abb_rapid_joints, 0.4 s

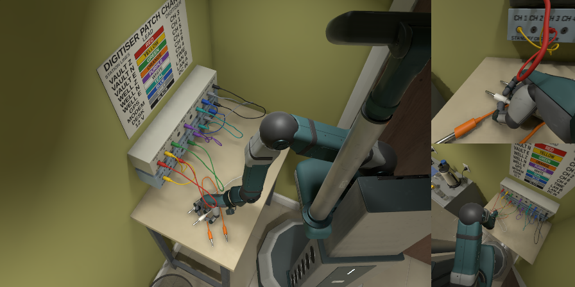R joints -89 56 121 -49 54, 37 537 850, -47 42 -77, 66 75 0, 9, tips 18 30 106, 17 65 109, 7 44 74. Torso joints 713. Base. Camera -418 451 2004, 57 2 -82, -3 -100 -4
MoveAbsJ [-88.6,56.3,121.0,-49.3,53.6], vmax, fine, tool0;
g_MoveTo 9.0;
Set_thumb [17.6,30.5,105.8];
Set_index [17.3,65.2,108.5];
Set_middle [6.8,43.7,73.7];
Set_torso [712.6];
Set_base [0.0,0.0,0.0];

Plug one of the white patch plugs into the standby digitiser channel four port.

MoveAbsJ [-88.9,56.6,120.6,-49.0,53.6], vmax, fine, tool0;
g_MoveTo 6.8;
Set_thumb [17.6,31.9,106.7];
Set_index [17.5,60.6,107.8];
Set_middle [6.0,43.5,74.5];
Set_base [-0.1,0.0,0.0];
